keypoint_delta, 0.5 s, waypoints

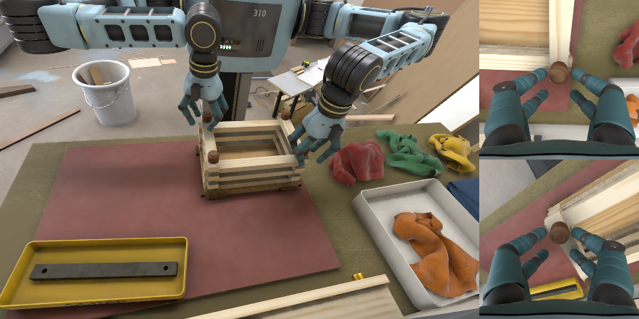R -47 390 461, 0 100 0, 95 0 -30, 33, tips 19 -25 131, 19 25 131, -19 24 131, -19 -24 131. L 216 391 367, 0 100 0, 97 0 24, 33, tips 19 24 131, 19 -25 131, -19 -24 131, -19 25 131. Base. Camera 551, 9 76 65, 99 -12 0

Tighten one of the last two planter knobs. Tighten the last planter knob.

R504500501492501488505501506t500500500i500500500m500499500r500500500 L503500501502500511500500489t500500500i500500500m500500499r500500499 B500500500
